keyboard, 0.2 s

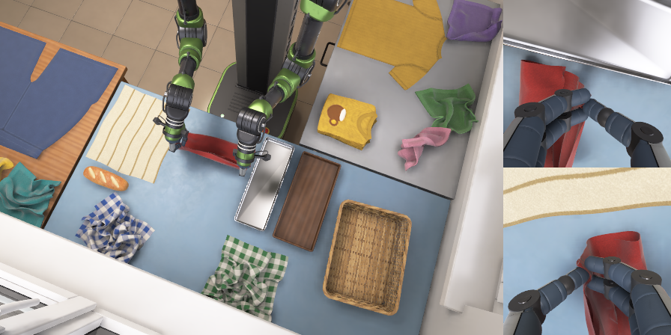R -263 1180 372, -5 99 -12, 40 13 91, 0, tips 0 -7 142, 12 6 144, -12 6 144. L -17 1160 279, -5 99 -12, -19 -13 -97, 0, tips 0 4 142, 12 -5 145, -12 -5 145. Base. Camera 1268, 1 97 23, 100 -1 0

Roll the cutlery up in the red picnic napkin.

R> d5 f1 w14 k2 q1 j1 L> d7 f1 w18 k3 e2 j1
